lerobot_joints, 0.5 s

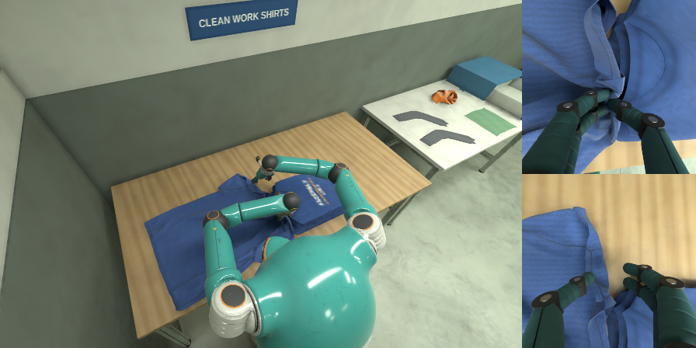R joints 73 46 -57 95 55 -88 145, 571 -156 109, 38 -7 -92, 7 -99 10, 40, tips 0 -29 145, 12 28 146, -12 28 146. L joints 84 8 -73 99 -126 91 12, 353 -157 81, 29 -14 -95, -7 -99 13, 0, tips 0 7 145, 12 -6 148, -12 -6 148. Torso joints 476. Base. Camera -116 265 1099, 55 -34 -76, -48 -88 4
{"right_j1.pos": 73.2, "right_j2.pos": 45.6, "right_j3.pos": -57.3, "right_j4.pos": 95.0, "right_j5.pos": 54.6, "right_j6.pos": -87.6, "right_j7.pos": 145.0, "right_grip.pos": 32, "right_thumb_x.pos": 0.0, "right_thumb_y.pos": -29.3, "right_thumb_z.pos": 145.4, "right_index_x.pos": 11.5, "right_index_y.pos": 27.7, "right_index_z.pos": 146.2, "right_middle_x.pos": -11.5, "right_middle_y.pos": 27.7, "right_middle_z.pos": 146.4, "left_j1.pos": 84.3, "left_j2.pos": 8.3, "left_j3.pos": -73.1, "left_j4.pos": 99.2, "left_j5.pos": -125.9, "left_j6.pos": 90.9, "left_j7.pos": 11.7, "left_grip.pos": 0, "left_thumb_x.pos": 0.0, "left_thumb_y.pos": 6.7, "left_thumb_z.pos": 145.3, "left_index_x.pos": 11.5, "left_index_y.pos": -6.2, "left_index_z.pos": 147.5, "left_middle_x.pos": -11.5, "left_middle_y.pos": -6.0, "left_middle_z.pos": 147.8, "t1.pos": 476.1, "forward.pos": 0.0, "left.pos": 0.0, "turn_left.pos": 0.0}

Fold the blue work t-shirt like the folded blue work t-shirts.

{"right_j1.pos": 74.4, "right_j2.pos": 38.4, "right_j3.pos": -60.1, "right_j4.pos": 89.1, "right_j5.pos": 53.5, "right_j6.pos": -92.7, "right_j7.pos": 149.6, "right_grip.pos": 32, "right_thumb_x.pos": 0.0, "right_thumb_y.pos": -28.6, "right_thumb_z.pos": 145.3, "right_index_x.pos": 11.5, "right_index_y.pos": 27.6, "right_index_z.pos": 146.0, "right_middle_x.pos": -11.5, "right_middle_y.pos": 27.8, "right_middle_z.pos": 146.4, "left_j1.pos": 90.2, "left_j2.pos": 1.2, "left_j3.pos": -77.6, "left_j4.pos": 94.1, "left_j5.pos": -126.4, "left_j6.pos": 100.2, "left_j7.pos": 14.8, "left_grip.pos": 0, "left_thumb_x.pos": 0.0, "left_thumb_y.pos": -21.3, "left_thumb_z.pos": 127.5, "left_index_x.pos": 11.5, "left_index_y.pos": 18.1, "left_index_z.pos": 134.0, "left_middle_x.pos": -11.5, "left_middle_y.pos": 20.0, "left_middle_z.pos": 133.2, "t1.pos": 476.1, "forward.pos": 0.0, "left.pos": -0.3, "turn_left.pos": 0.0}
